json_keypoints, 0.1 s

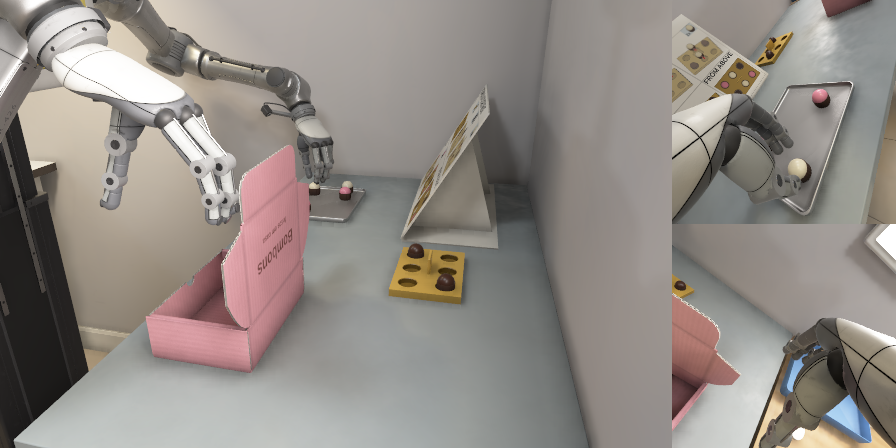R 490 -276 268, 0 0 -100, 100 0 0, 104, tips 9 -10 133, 25 112 135, 7 113 135, -11 113 131. L 385 510 54, 2 -2 -100, -76 65 -3, 36, tips 14 -25 134, 25 -76 136, 7 -77 136, -11 -43 71. Base. Camera 773 -688 431, -25 89 -38, 97 26 -2
{"right": {"points": [490.6, -275.7, 388.2, 428.5, -275.9, 268.3, 552.2, -275.9, 268.1], "thumb": [8.8, -10.0, 133.1], "index": [24.9, 112.3, 134.9], "middle": [6.5, 112.7, 135.3], "ring": [-11.4, 113.1, 131.3]}, "left": {"points": [382.3, 513.2, 174.4, 363.9, 528.2, 53.5, 406.3, 492.3, 55.4], "thumb": [14.3, -24.6, 134.1], "index": [25.4, -76.3, 135.9], "middle": [7.2, -76.7, 135.5], "ring": [-10.8, -43.1, 71.0]}, "base": [0.0, 0.0, 0.000]}

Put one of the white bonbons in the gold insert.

{"right": {"points": [490.8, -275.6, 388.2, 428.7, -275.6, 268.3, 552.4, -275.6, 268.0]}, "left": {"points": [382.0, 513.3, 154.1, 364.1, 528.1, 33.2, 405.8, 492.8, 35.1], "thumb": [14.7, -24.3, 134.1], "index": [25.4, -74.2, 135.9], "middle": [7.2, -75.7, 135.5], "ring": [-10.8, -43.3, 70.7]}, "base": [0.1, -0.2, 0.000]}
